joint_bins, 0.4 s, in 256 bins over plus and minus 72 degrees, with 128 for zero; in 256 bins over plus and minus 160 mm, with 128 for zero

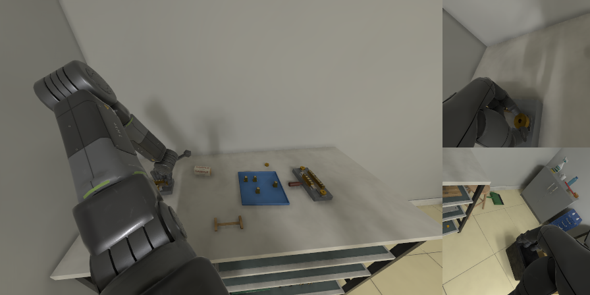R joints 18 79 30 128 -93 103 -147, 318 -388 312, 1 0 -100, 100 0 1, 96, tips 15 -12 123, 21 106 124, 4 106 125, -13 107 122, -28 104 102. L joints 12 124 -73 118 -131 44 -40, 119 655 46, -1 0 -100, 17 -99 0, 10, tips 15 -29 124, 15 -62 125, 7 -45 63, -10 -43 56, -22 -42 51. Torso joints 314. Base. Head 56 32. Camera 52 74 576, 47 70 -54, 82 -57 -2

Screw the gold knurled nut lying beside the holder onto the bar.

128 128 128 128 128 128 128 255 128 128 128 128 128 128 128 128 128 128 128 128 128 128 128 130 129 123 129 115 121 126 0 128 135 131 127 121 131 128 128 128 128 128 128 128 128 128 128 128 128 128 128 128
